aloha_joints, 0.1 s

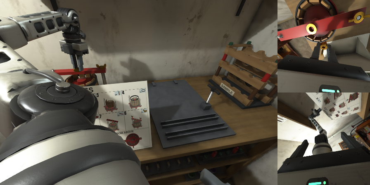R joints -11 11 -28 141 -90 72 66, 169 60 273, -25 96 11, -50 -3 -86, 110. L joints 67 120 -67 80 -83 101 -1, 121 676 268, -13 -2 -99, 60 -80 -6, 23. Torso joints 476. Base. Head 57 38. Camera 86 73 522, 43 66 -61, 84 -54 0
[1.163, 2.091, -1.171, 1.390, -1.448, 1.758, -0.012, 0.21, -0.184, 0.193, -0.482, 2.455, -1.569, 1.250, 1.148, 1.00, 0.476, 0.000, 0.000, 0.000, 0.999, 0.661]

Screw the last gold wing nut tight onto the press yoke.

[1.112, 2.077, -1.167, 1.196, -1.519, 1.762, -0.505, 0.00, -0.184, 0.193, -0.483, 2.454, -1.569, 1.250, 1.146, 1.00, 0.477, 0.000, 0.000, 0.000, 0.998, 0.661]
